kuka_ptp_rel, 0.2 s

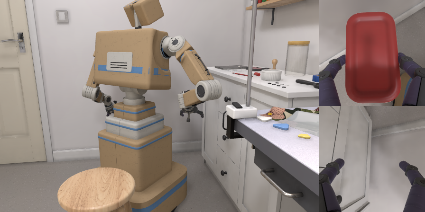R joints -23 50 -51 131 40 -25 -78, 276 -230 540, 76 27 -59, -34 94 -1, 107, tips 0 -62 146, 0 62 147. L joints -21 1 35 100 -30 -37 105, 263 454 396, 52 13 -84, 25 -97 0, 91, tips 0 54 146, 0 -53 147. Torso joints 248. Camera -1031 -978 979, 77 59 -24, 61 -79 -2

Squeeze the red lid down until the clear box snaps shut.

R: PTP_REL {A1 -0.38, A2 -0.10, A3 0.28, A4 -0.08, A5 -0.49, A6 -0.44, A7 0.31}
R: GRIP(107.0)
L: PTP_REL {A1 -0.18, A2 -0.30, A3 0.39, A4 -0.13, A5 -0.21, A6 -0.43, A7 -0.46}
L: GRIP(75.9)
SET_torso({t1 17.2})
